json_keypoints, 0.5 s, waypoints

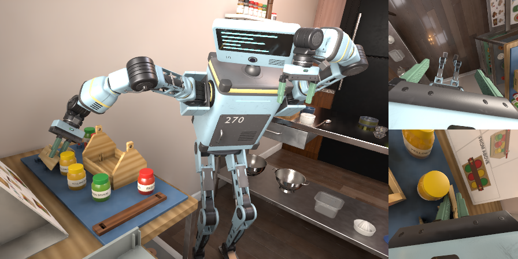R 238 -802 71, 56 -38 -74, 28 -75 60, 16. L 405 29 332, 0 0 -100, 0 -100 0, 110. Base. Camera 1183 -574 529, -90 27 -35, 26 96 8
{"right": {"points": [171.1, -756.9, 159.0, 233.3, -788.8, 59.8, 243.5, -815.8, 81.4]}, "left": {"points": [404.8, 29.3, 451.7, 404.8, -35.8, 331.7, 404.8, 94.2, 331.7]}, "base": [0.0, 0.0, 0.000]}

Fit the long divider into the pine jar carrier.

{"right": {"points": [173.1, -763.3, 165.5, 235.0, -795.9, 67.4, 241.3, -811.2, 78.6]}, "base": [0.1, -0.1, 0.000]}
